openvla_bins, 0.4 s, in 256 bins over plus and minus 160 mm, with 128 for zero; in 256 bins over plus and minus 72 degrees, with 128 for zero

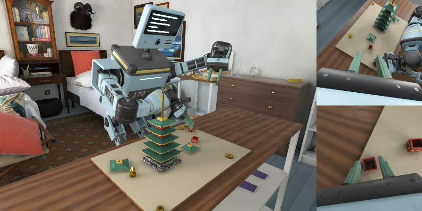R 191 112 1127, 64 77 5, -26 27 -93, 47. L 287 -137 1033, -33 88 -35, -88 -15 45, 37. Base. Camera 477, 2 -96 -29

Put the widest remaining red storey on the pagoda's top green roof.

127 139 131 128 128 128 109 128 128 128 128 128 128 85 128 128 128
